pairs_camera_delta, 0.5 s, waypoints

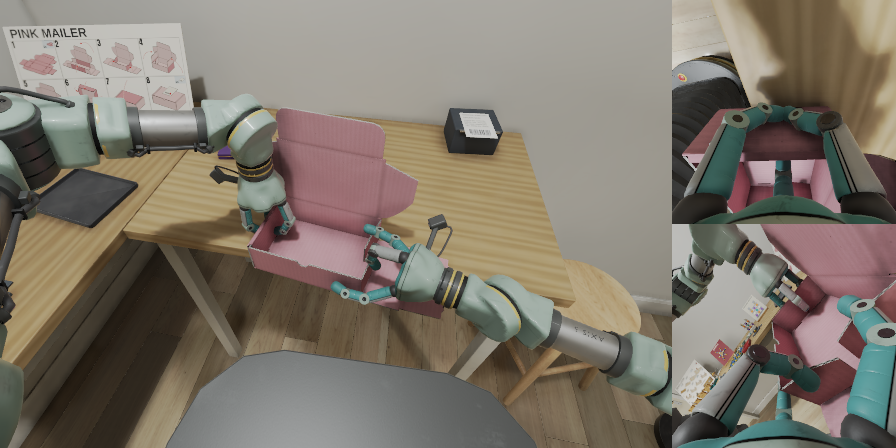R 29 43 563, -88 -34 34, 11 55 83, 97, tips 0 27 98, 65 31 145, -60 35 147. L -136 7 682, 0 66 75, -18 -74 65, 2, tips 0 4 144, 6 -3 142, -13 -9 142. Base. Head 8 48. Camera 1339, 0 -67 -74

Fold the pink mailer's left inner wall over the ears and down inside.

R: position x=+1 y=+4 z=+6 rotation rx=-2.0 ry=-0.4 rz=+0.4 grip=+4 thumb thumb_x=+0 thumb_y=+0 thumb_z=-1 index index_x=-1 index_y=+15 index_z=-1 middle middle_x=+0 middle_y=+0 middle_z=+0 | L: position x=+2 y=+11 z=+9 rotation rx=-0.7 ry=+0.1 rz=+0.6 grip=+14 thumb thumb_x=+0 thumb_y=-21 thumb_z=-14 index index_x=-23 index_y=+13 index_z=-18 middle middle_x=+24 middle_y=+15 middle_z=-16 | base forward=+0 left=+0 turn_left=+0.0
